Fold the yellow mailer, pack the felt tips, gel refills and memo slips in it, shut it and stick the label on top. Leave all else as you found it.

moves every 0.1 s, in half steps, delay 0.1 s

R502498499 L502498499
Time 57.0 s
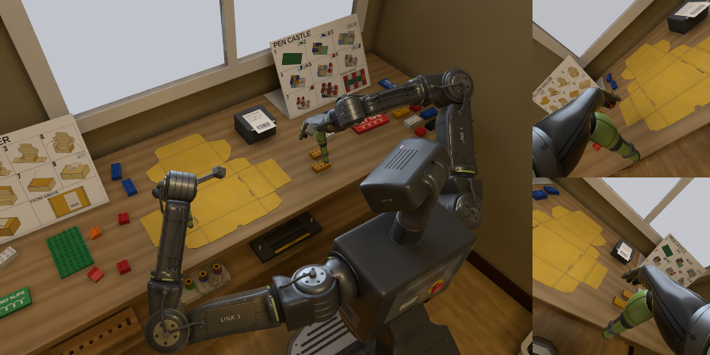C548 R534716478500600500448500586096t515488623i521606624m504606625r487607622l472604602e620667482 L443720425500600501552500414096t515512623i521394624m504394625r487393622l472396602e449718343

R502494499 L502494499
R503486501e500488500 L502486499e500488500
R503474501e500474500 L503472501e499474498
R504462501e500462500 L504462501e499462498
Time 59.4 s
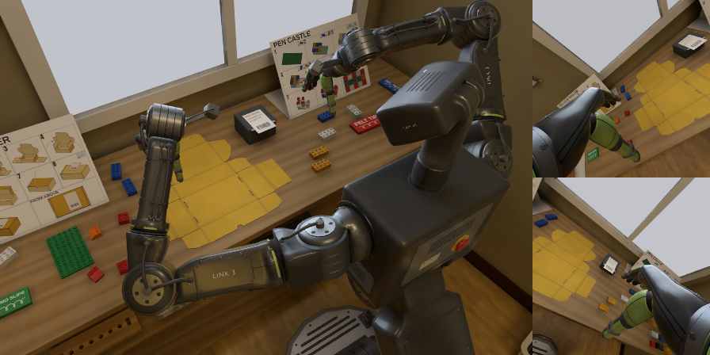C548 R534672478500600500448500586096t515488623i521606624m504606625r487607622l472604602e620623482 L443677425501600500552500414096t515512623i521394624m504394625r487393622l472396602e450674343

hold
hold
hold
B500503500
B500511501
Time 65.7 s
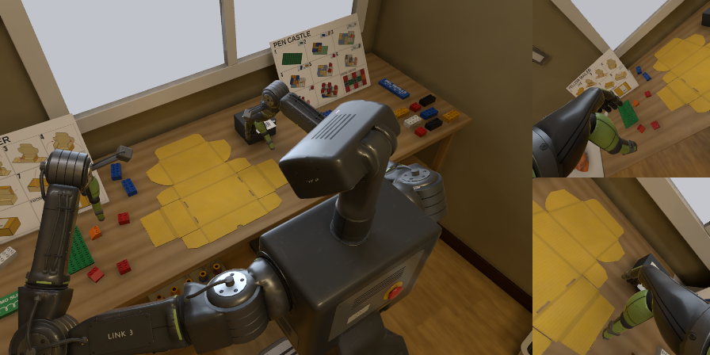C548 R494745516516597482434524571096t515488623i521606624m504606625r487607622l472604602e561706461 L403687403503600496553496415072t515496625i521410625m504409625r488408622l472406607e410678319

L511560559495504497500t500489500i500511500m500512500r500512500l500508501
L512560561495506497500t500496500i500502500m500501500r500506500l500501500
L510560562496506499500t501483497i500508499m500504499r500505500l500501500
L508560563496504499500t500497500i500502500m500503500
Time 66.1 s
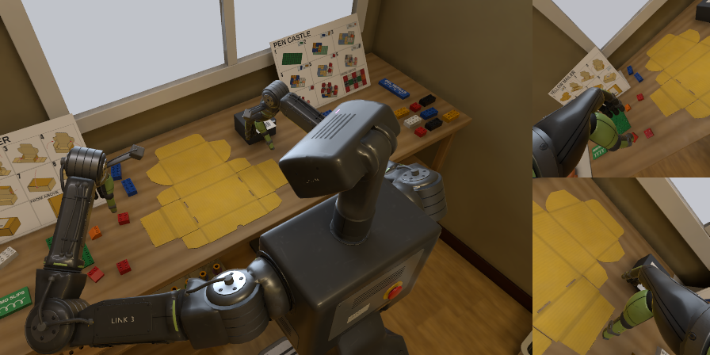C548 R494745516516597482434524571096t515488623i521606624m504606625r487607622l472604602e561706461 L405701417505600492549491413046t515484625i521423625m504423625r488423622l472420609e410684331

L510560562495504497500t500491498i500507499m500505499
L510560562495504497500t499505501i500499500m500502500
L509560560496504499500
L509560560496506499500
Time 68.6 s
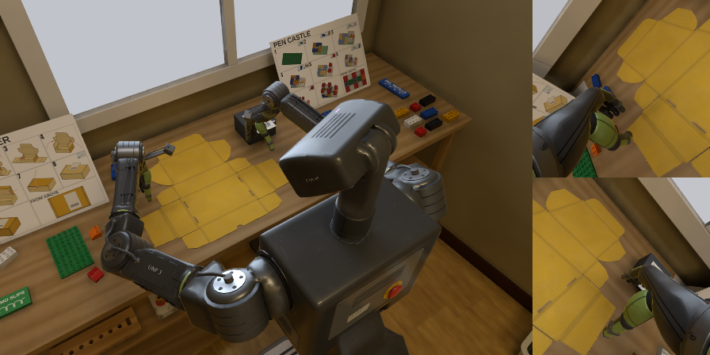C548 R494746515516597482434524571096t515491624i521604625m504605625r488604622l472602603e561707461 L410745460509597478538476411040t515480624i521426625m504426625r488425622l472423609e426698373

R503504491t500501500i500497500m500496500 L501504497
R503504491t500506501i500496501m500498500r500496500l500497501 L501504497
R504504492t500499499i500497500m500496500 L503504497e501498502
R502504493t500507501i500496501m500498500r500496500l500498501 L503504497e501498502
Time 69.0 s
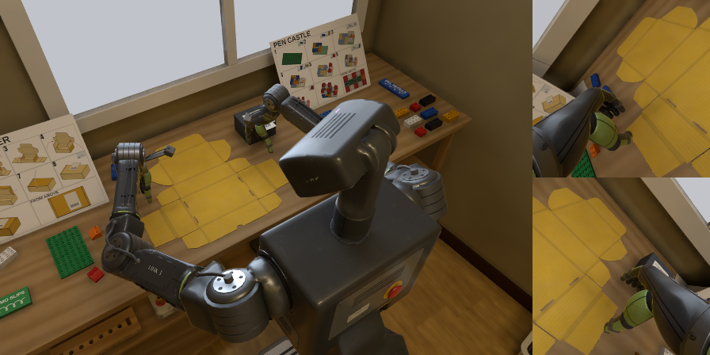C548 R494747513516597482434524571088t515497625i521599626m504601625r488599622l472599605e562708460 L410746460509597478538476411040t515480624i521426625m504426625r488425622l472423609e426698373

R501504491t500500499i500498499m500496500 L501504497e501498504
R501504491t500507500i500497500r500496500l500497502 L502506499
R503508495t500519500i500490501m500494500 L501508497
R501512497t500502500i500496500m500495500r500496500 L501510497
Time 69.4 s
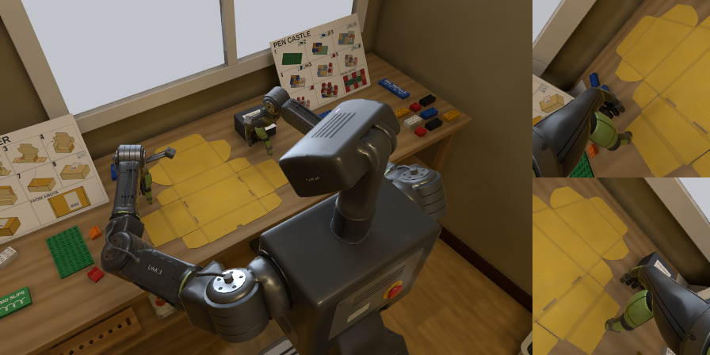C548 R494749512516597482434524571078t515503625i521595626m504597625r488595622l472596606e563709459 L410748460509597478538476411040t515480624i521426625m504426625r488425622l472423609e426698373

R500514500t500496499m500495500r500497500l501497501 L501512497
R500512500t500499499i500501499m500498500r500495500l501496502 L502512499
R500512500t500499499i500498499m500496500r500497500 L502512499
R497512499t500508500i500496500r500496500l500496501 L503512497
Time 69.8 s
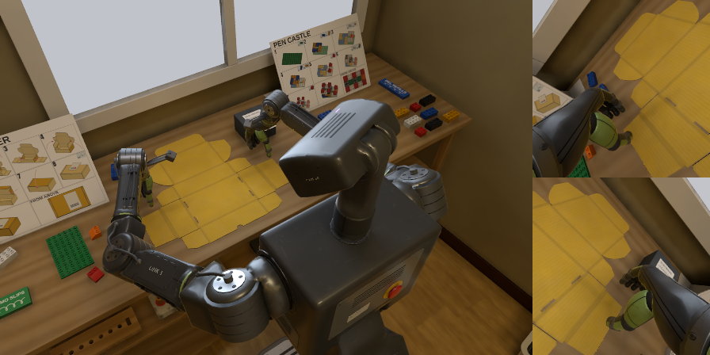C548 R494752513516597482434524571069t515507625i521590626m504592625r488590622l473593608e563710459 L410751460509597478538476411040t515480624i521426625m504426625r488425622l472423609e427699373

R498512501t499500500m500496500r500497500 L503512497
R500512500t500508500i500496500m500498500r500495500l499497500 L501512497
R500512500t501517499i500491500m500495500l499500499 L501512497
R500512500t500502500i500496500m500495500r500495500l499501499 L501512497
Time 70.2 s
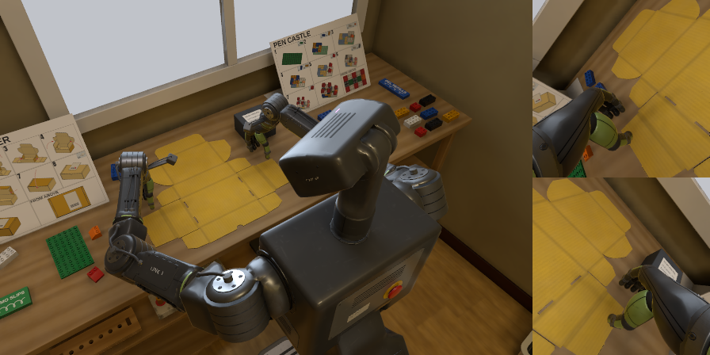C548 R494755513516597482434524571059t515512625i521585625m504588625r488586622l473584611e562711458 L410754460509597478538476411040t515480624i521426625m504426625r488425622l472423609e427701373

R500512500i500498500m500495500r500497500l499502498 L501512497
R500512500t500501500i500497500m500498500r500496500l499498498 L502514499
R499512498t500499500i500498500m500496500 L504514499
R500514500t500502500i500496500m500495500r500496500 L503512497
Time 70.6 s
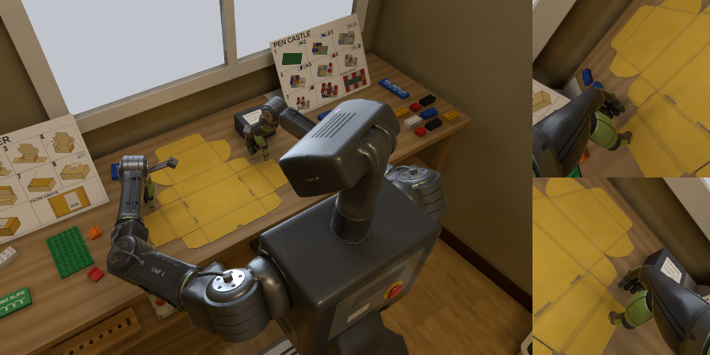C548 R493758513516597482434524571050t515517625i521580625m504582625r488581622l472582609e561712458 L410758460509597478538476411040t515480624i521426625m504426625r488425622l472423609e428702373

R500514500m500495500r500497500l500498500 L501510497
R500512500t500506500i500497500m500500499r500495500l500496500 L501512497
R500512500t500503500i500497500m500496500 L502512499
R500512500t501510498i500494499 L501512497
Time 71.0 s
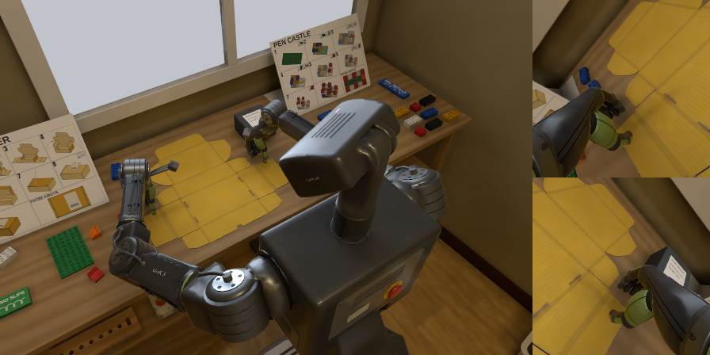C548 R493762514516597482434524571043t515519625i521576625m504578625r488576622l472578609e560712457 L410761460509597478538476411040t515480624i521426625m504426625r488425622l472423609e429703373

R499514498t500499500i500498500 L501516497
R501518497 L501520497
R501520497 L501518497
R502518499 L501516497
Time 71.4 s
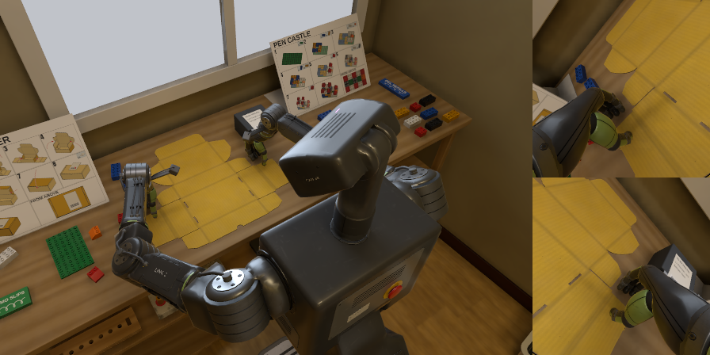C548 R493766514516597482434524571039t515520624i521574625m504574625r488575622l472577609e559713456 L410765460509597478538476411040t515480624i521426625m504426625r488425622l472423609e430705374

R502510499 L502510499
Ri500501500
Li500498501
Ri500502500 L503506495i500497501
R503502497 Lm500499501
Li501496501
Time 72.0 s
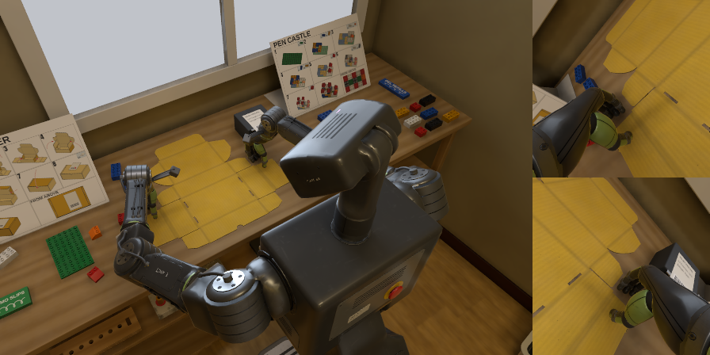C548 R493767514516597483433524571039t515519625i521573625m504574625r488575622l472577609e559713456 L410766460509597479538477411038t515480624i521428625m504426625r488425622l472423609e431705374

Ri500503501
Li501495501
R501508497
R501514497 Li501495502
R503514497i501504501 Li500494502
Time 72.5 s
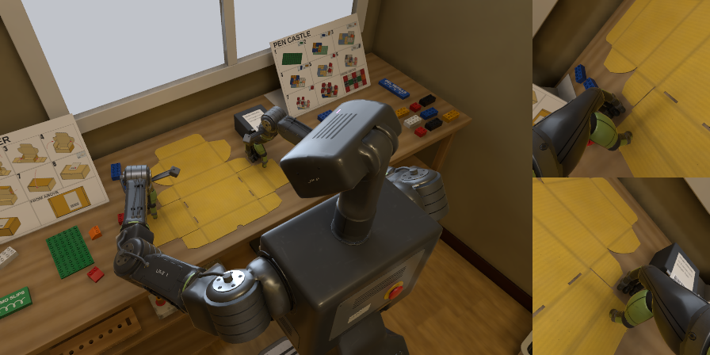C548 R493767514516597483433523571039t515519625i521572625m504574625r488575622l472577609e559713456 L410766460509597479539477411039t515480624i521427625m504426625r488425622l472423609e430705374

Ri501506501
hold
Ri501507501m499502501
L503508497i501493500
R504508494i501508501 L504504494
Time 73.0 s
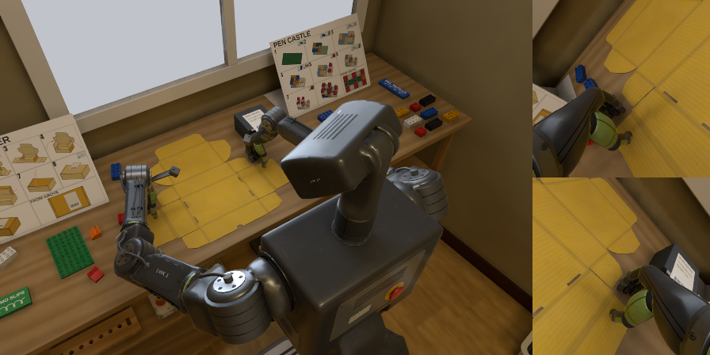C548 R492767514515597483433522571038t515519625i521571625m504573625r488575622l472577609e559713456 L410766460509597479538477411039t515480624i521428626m504425626r488425622l472423609e431705374

R504504494i501509501 L506498492
R509504489m500503501 L509496489i501493500
R514504478i500508501m500502500 L515498480i500495500
R523504467i500507501 L522500470i500498500
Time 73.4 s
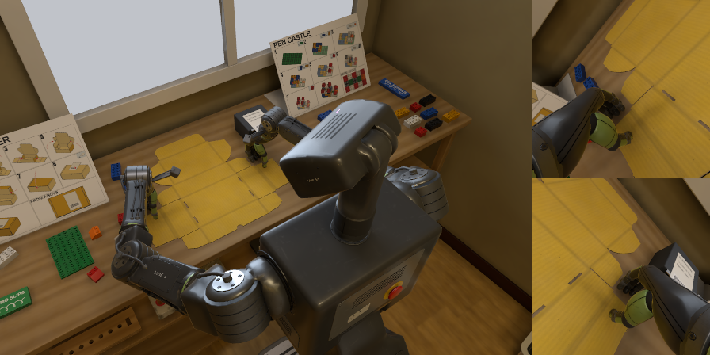C548 R493767513516597483433523571042t515519625i521576625m504575626r488575622l472577609e560714456 L411765458509597478538476411042t515480624i522421626m504425626r488425622l472423609e430706373

R527506460m500499500 L525500462i500501500
R530508456i500499500 L525500460i500503500
R530510456i500495500 L525500460i500504500
R530510458i500493500 L525500462i500504500e484504465
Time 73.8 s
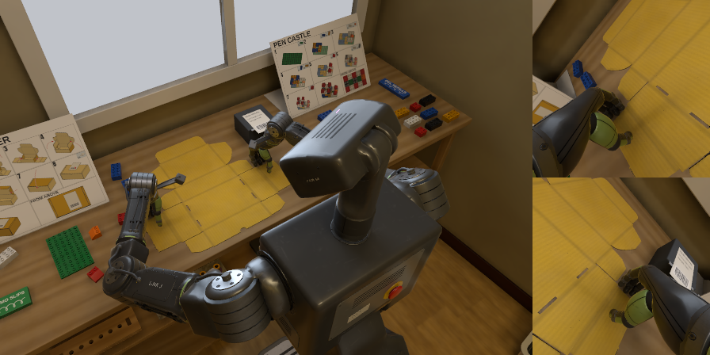C548 R497767506515598484433522571045t515519625i521583626m504575626r488575622l472577609e568719454 L415765451509597478539477411043t515480624i521421626m504425626r488425622l472423609e426708364

R531508460i500493500 L525500462i500504500
R528508459i500493499 L525498462i500504500
R528508459i500494499 L525498462499500498500
R528506459i500495499 L525498462i500503500
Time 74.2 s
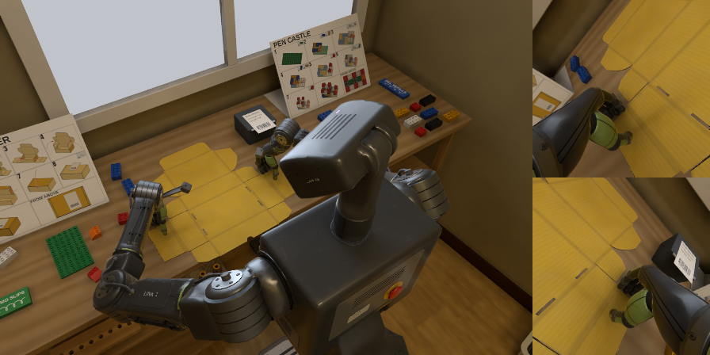C548 R502767498515597483433522571041t515519625i521576625m504575626r488575622l472577609e576724451 L420765443509597478539476411040t515480624i521425626m504425626r488425622l472423609e423710356

R529506461 L525500462
R528504459e533506491 L526500464
R528504459m501500500 L523498463
R527504460i500500501 L523498463i499500499
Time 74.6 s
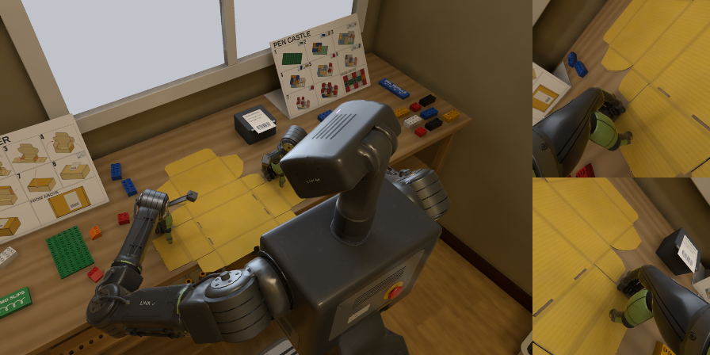C548 R508767490516597483433523571039t515519625i521572625m504574625r488575622l472577609e583727449 L426765436509597478539477411039t515480624i521427626m504425626r488425622l472423609e422711349

R527504461 L523498463i499499499
R527504461i500501501 L526498464
R527504461 L525498466i500499500
R518506473i500501500m499500500 L514498478
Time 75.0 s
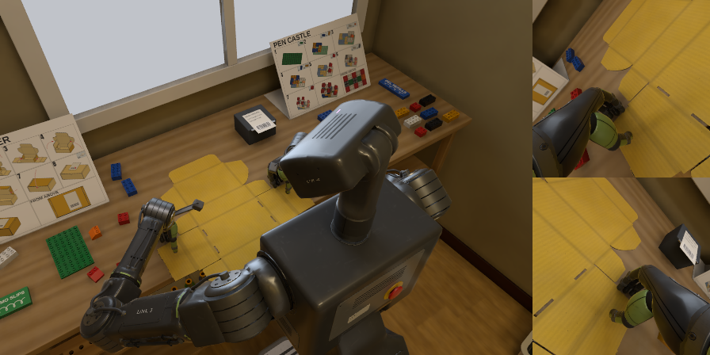C548 R513767483515597483433522571040t515519625i521573626m505574625r488575622l472577609e590728446 L431765428509597478539476411040t515480624i520426625m504425626r488425622l472423609e421711342

Li501500501
L502498499
Ri501500500
R506502498 L503496501
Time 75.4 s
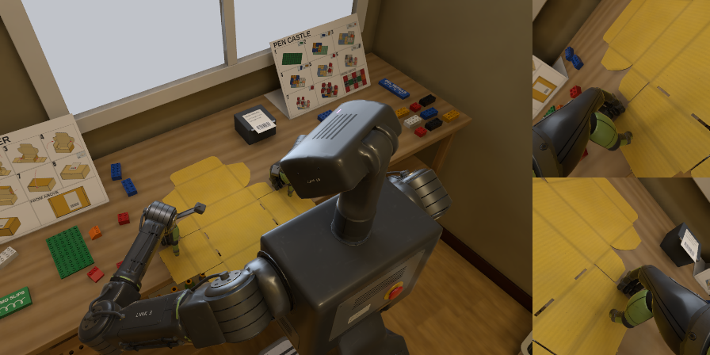C548 R514767481515597483433523571040t515519625i521574625m504574625r488575622l472577609e592729445 L431765426509597478539476411040t515480624i521426626m504425626r488425622l472423609e420711339

R504486513499498496500 L498480507500498500500
R499470522499496498500t500495500i500506500m500506500r500506500l501505500 L494466513499494498500t500506500i500494500m500495500r500495500l500495500
R475468489501502504500t500492500i500509500m500509500r500509500l501508500 L491468516498488488500t500518500i500482500m500483500r500484500l500484498
R453480442505508509500i499507500 L490482514497480478500t500519500i500481499m500481499r500483500l500483497
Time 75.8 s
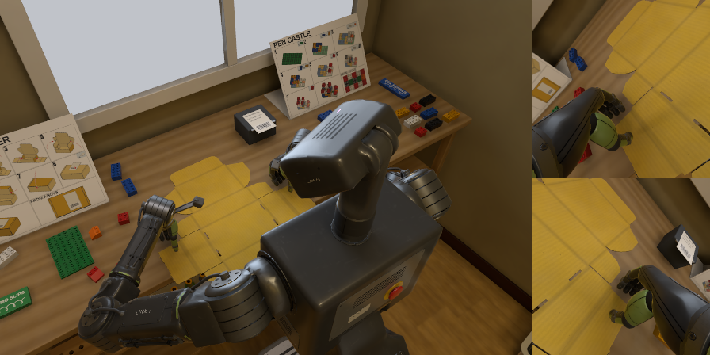C548 R513763484516597483433523570046t515517625i522577625m504577625r488578622l473580609e591727447 L431761428511597478541475412046t514483624i521423626m504422626r488422622l472420609e420710341

R446488413506510511500l500503500 L489488512497474473500i500487499m500487499r500486500
R446490408506508513500r500501500 L491490511497474473500
R447492410506508511500 L491490511496474474500
R448494412506508511500 L489492512496474474500l500499500
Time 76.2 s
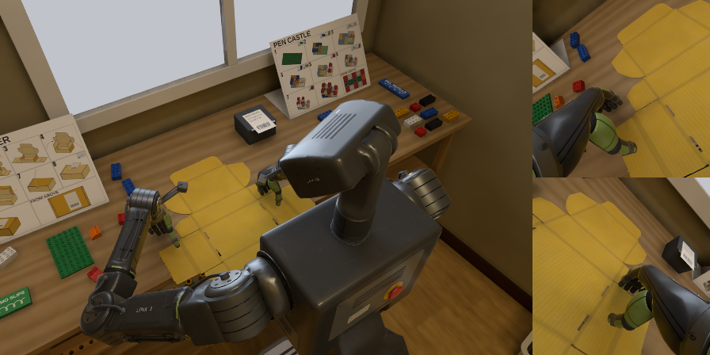C548 R501761466507599487436515575056t515511625i521582625m504583625r488584622l473585609e586733441 L429759431534592480550464421079t514500624i521406625m504406625r487406622l472405606e420710344

R448498412505508509500 L490492514498474475500
R446502413505508509500 L491492511498474475500
R446510413505508509500 L492490509496474474500
R444514415506506511500 L493492511496476474500l500501501
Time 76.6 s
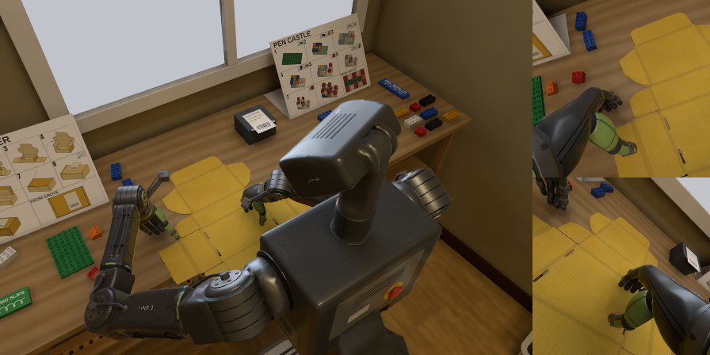C548 R489761448499600490440507580057t515511625i521582625m504583625r488584622l473585609e577739432 L428757434555583486556452433080t514501624i521406625m504406625r487405622l472404606e421710347

R444522420504506511500e459518453 L491492511498476475500
R446526427503506509500e462514456 L491492511498474475500l501500500
R468524454502504506500e477510470 L493492511496474474500l500499500
R491520484 L493494511496474474500
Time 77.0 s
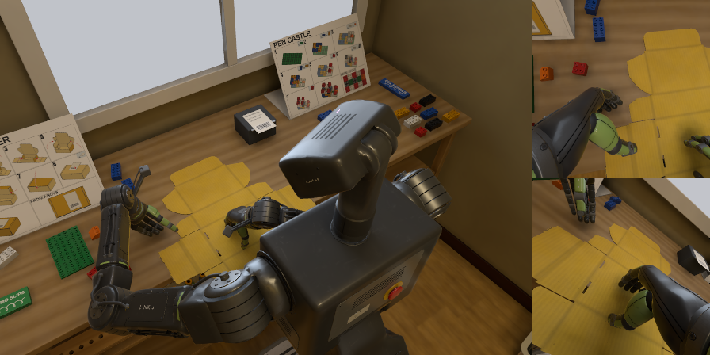C548 R477766431492599494443501582057t515511625i521582625m504583625r488584622l473585609e568743422 L426755437571570496557439445080t514501624i521406625m504406625r488405622l473405607e422711349

R502512499 L493494511496474474500
L493494511496474476500e500498506
Rm501501501 L493494511498474475500
L491494511497474473500l500499500
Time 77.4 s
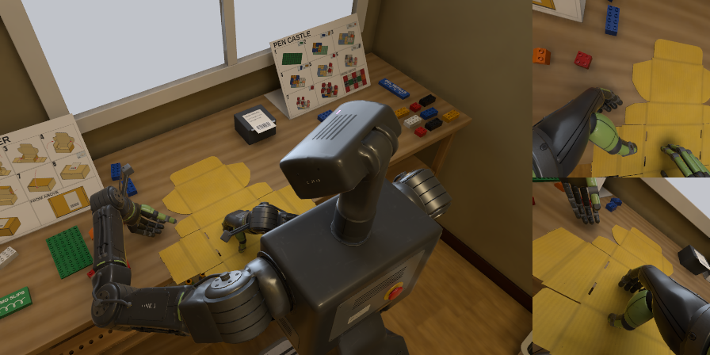C548 R476768431491599495444499583056t515511625i521582625m504582624r488584622l473585609e567744420 L425754440583555509553427457080t514501624i521406625m504406625r488405622l472405607e423712351

Rm501502502 L492496513496474474500
L492496513496474474500
L492496513497474473500
L492498513497474473500
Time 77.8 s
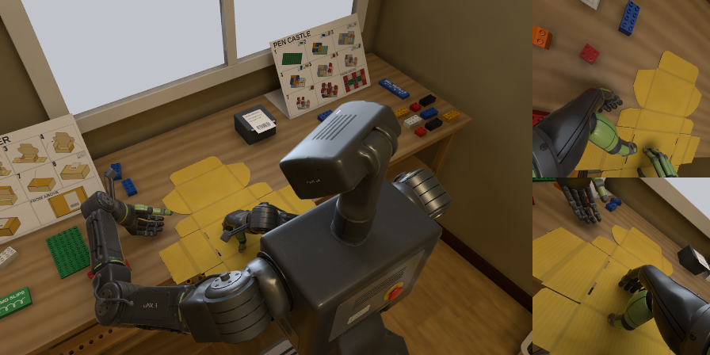C548 R476767431491599495444499583056t515511625i521582625m504582625r488584622l473585609e567744420 L423752443589537525544416469080t514501624i521406625m504406625r488405622l472404607e424712353

L492496513496474476500
R506508498500500500500m500503502 L492496513496474476500
R507510496508500504500t499499499 L492498515496474474500
R509510495516498509500m500504502 L492500515496476474500
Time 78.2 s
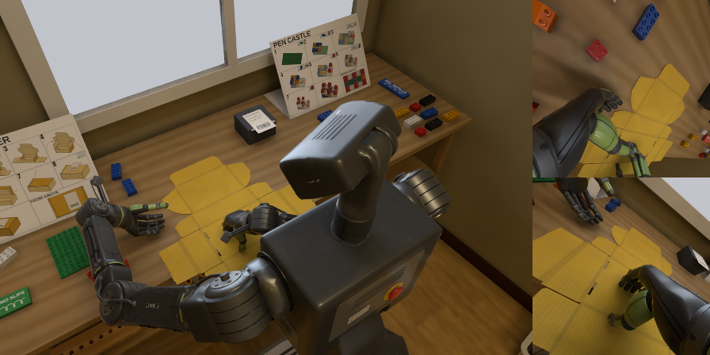C548 R476767431490599497444497583056t515511624i521582625m504582625r488584622l473585609e567744420 L421751447589521542532408478080t514501624i521406625m504406625r488405622l472404607e425714354

R509512495522498514500 L491498518497476473500
R509512495522500516500m501504501 L491498518497474473500
R509512495522500514500t500499501 L492498520496474474500
R507514496521500512500 L490500520496476476500
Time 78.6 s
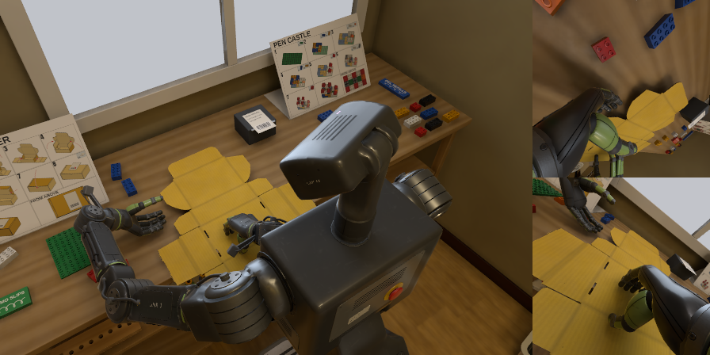C548 R476767430479597512445478581056t515511623i521582625m504583626r488584622l473585609e573746418 L418751451582505557516402485080t514501624i521406625m504406625r488405622l472404607e427715357

R506512498513500508500 L494498513497484486500
Rm500503500 L499498504
hold
hold
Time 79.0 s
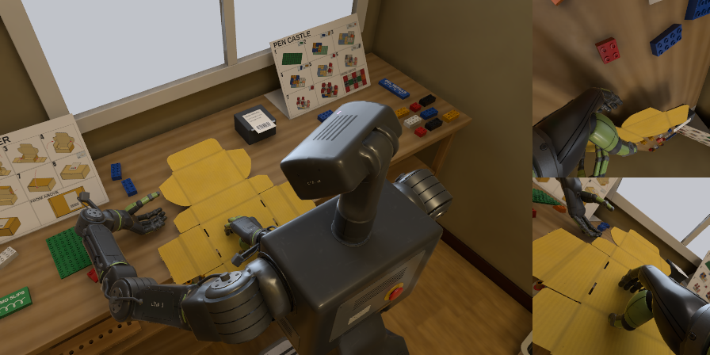C548 R477768430474595520447469579056t515512624i521582625m504583626r488584622l473585609e576746416 L417751454576499565508401488080t514501624i521406625m504406625r488405622l472404607e429716358

hold
hold
Rt501497501 L524498515
Rm500502501 L546498531
L559498537
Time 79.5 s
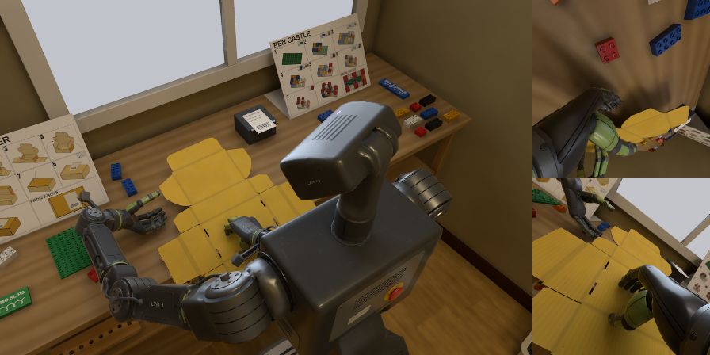C548 R477768430474595520447469579056t514512624i521582625m504583625r488584622l473585609e576746416 L418751455576499565508401488080t514501624i521406625m504406625r488405622l472404607e429717359

Rt501497500 L556496536
L556492534
Rt501500499i500499500m500499500 L552488529503500501500
R502510506489500493500t501506499i500496500m500498500 L537488517508504506500
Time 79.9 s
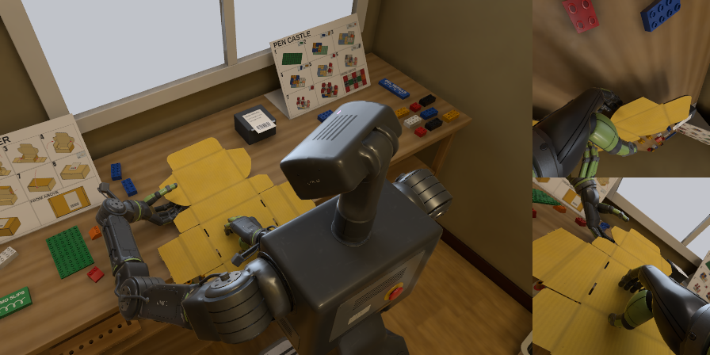C548 R477767430474595520447469579056t514512625i521582625m504583625r488584622l473585609e576746416 L430750463576499565508401488080t514501624i521406625m504406625r488405622l472404607e433720361

R501510508480500485500i500497500e482492516 L520490504515508512500
R499510509475500481500t501504500i500499500 L511494496517510513500l500501500
R501512508472500480500i500501500m500499501 L506498494516508511500
R503512508470498480500i500498500m500497501r500491500l500491500 L506500492515508512500l500502501
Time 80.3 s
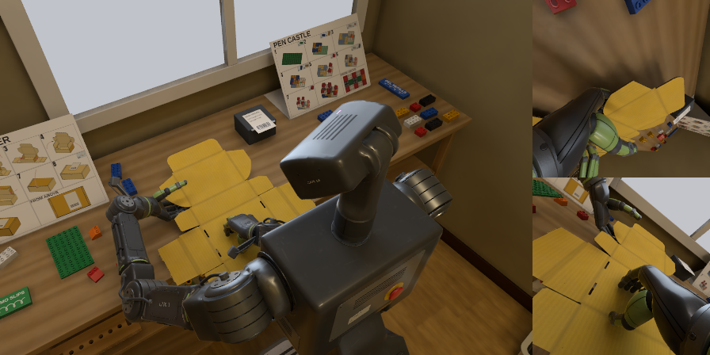C548 R476768431482598510445482581051t515515624i521579626m504582624r488584622l473585609e572745418 L435749464580499561515403479080t514501624i521406625m504406625r488405622l472404607e434722360

R502514506471498482500i500498500l499493500 L509500489516508516500l500501501
R504516501479500488500t500499500i500499500m500499502r500494500l500496500 L511488484521510518500e494508470
R509520495t500496500i500504500m500503502r500502500l500504500 L514476478525512519500i500501501l499500500
R511522494t500495500i500506500m500504502r500506500l500508500 L517470475525514519500
